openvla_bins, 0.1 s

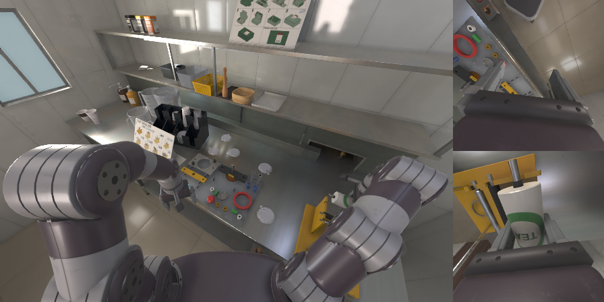R 569 247 695, 0 72 69, 52 -59 62, 57. L -186 215 621, 0 72 70, -96 19 -19, 94. Base. Camera 882, 0 -72 -69

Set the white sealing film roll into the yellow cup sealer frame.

129 130 130 127 129 127 140 128 128 128 128 128 128 255 128 128 128
